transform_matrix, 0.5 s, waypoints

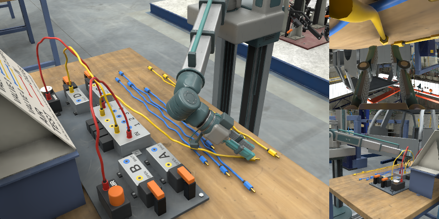R 507 668 35, -58 56 -59, -69 -72 0, 22. Camera 1053 1131 633, -43 -71 -55, -85 53 -3
matrix: 0.427 -0.693 -0.581 0.507 -0.407 -0.721 0.561 0.668 -0.807 -0.004 -0.590 0.035; gripper: 0.022

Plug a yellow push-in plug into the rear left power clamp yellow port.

matrix: 0.383 -0.694 -0.609 0.505 -0.367 -0.720 0.589 0.669 -0.848 -0.003 -0.531 0.020; gripper: 0.000
